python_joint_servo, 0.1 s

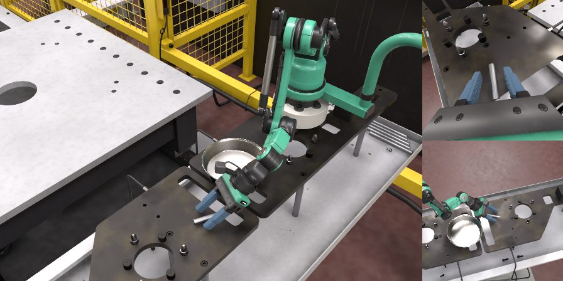R joints -23 58 164 -41 59 -120, 421 67 17, 69 -32 -65, -43 -90 0, 38. Camera 813 474 726, -53 -53 -66, -70 72 -1
arm.servo_j([-0.398, 1.006, 2.867, -0.718, 1.037, -2.098])
arm.gripper.move(0.038)

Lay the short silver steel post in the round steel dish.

arm.gripper.move(0.000)
